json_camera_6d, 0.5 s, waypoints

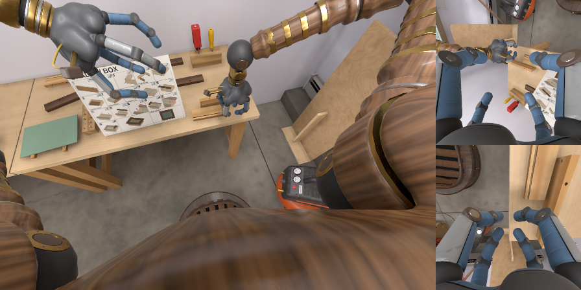R 63 -167 755, -1 36 93, 50 -81 32, 36, tips 0 -27 179, 28 0 179, 0 29 179, -27 0 179. L -185 -202 433, 68 13 72, -30 95 11, 115, tips 0 67 178, 67 0 179, 0 -67 179, -67 0 178. Base. Camera 745, 0 -42 -91
{"right": {"position": [0.063, -0.167, 0.755], "rotation": [-0.868, -0.467, 0.168, 0.496, -0.807, 0.320], "gripper": 0.036, "thumb": [0.000, -0.027, 0.179], "index": [0.028, 0.000, 0.179], "middle": [0.000, 0.029, 0.179], "ring": [-0.027, 0.000, 0.179]}, "left": {"position": [-0.185, -0.202, 0.433], "rotation": [0.668, 0.297, -0.682, -0.304, 0.946, 0.114], "gripper": 0.115, "thumb": [0.000, 0.067, 0.178], "index": [0.067, 0.000, 0.179], "middle": [0.000, -0.067, 0.179], "ring": [-0.067, 0.000, 0.178]}, "base": [0.000, 0.000, 0.000]}

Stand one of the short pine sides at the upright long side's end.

{"right": {"position": [-0.058, -0.201, 0.820], "rotation": [-0.837, -0.547, 0.027, 0.544, -0.825, 0.152], "gripper": 0.032, "thumb": [0.000, -0.026, 0.179], "index": [0.026, 0.000, 0.179], "middle": [0.000, 0.026, 0.179], "ring": [-0.026, 0.000, 0.179]}, "left": {"position": [-0.186, -0.202, 0.433], "rotation": [0.667, 0.296, -0.683, -0.303, 0.946, 0.114], "gripper": 0.115, "thumb": [0.000, 0.067, 0.179], "index": [0.068, 0.000, 0.178], "middle": [0.000, -0.067, 0.179], "ring": [-0.067, 0.000, 0.178]}, "base": [0.000, 0.000, 0.000]}
